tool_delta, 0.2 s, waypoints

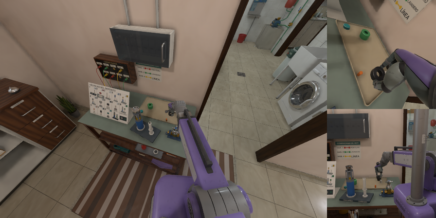R 64 748 610, 1 100 0, -28 0 96, 20, tips 15 17 122, 15 71 123, 7 34 77, -8 30 70, -17 31 63. Base. Head 4 49. Camera 864, 0 76 66, 100 0 0

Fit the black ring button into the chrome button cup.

R537505460500501495485t501506499i501494499m500500500r500500498l501500501 B500500500
